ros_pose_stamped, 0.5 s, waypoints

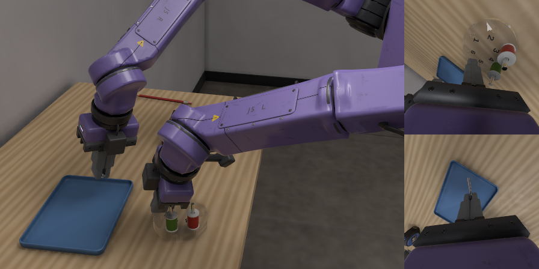R 631 -309 70, 19 -23 -96, -98 -10 -17, 5. L 556 -201 37, 11 -43 -90, 24 89 -39, 0. Camera 754 388 547, -37 -78 -51, -90 43 0
right_pose: {position: {x: 0.6310, y: -0.3091, z: 0.0702}, orientation: {x: 0.726, y: -0.671, z: 0.147, w: 0.020}}
right_gripper: {position: 0.0049}
left_pose: {position: {x: 0.5558, y: -0.2012, z: 0.0368}, orientation: {x: 0.107, y: 0.968, z: -0.211, w: 0.080}}
left_gripper: {position: 0.0000}

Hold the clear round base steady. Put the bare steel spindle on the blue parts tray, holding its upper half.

right_pose: {position: {x: 0.6647, y: -0.3080, z: 0.0371}, orientation: {x: 0.758, y: -0.615, z: 0.172, w: 0.134}}
right_gripper: {position: 0.0000}
left_pose: {position: {x: 0.5560, y: -0.2013, z: 0.0326}, orientation: {x: 0.109, y: 0.968, z: -0.210, w: 0.080}}
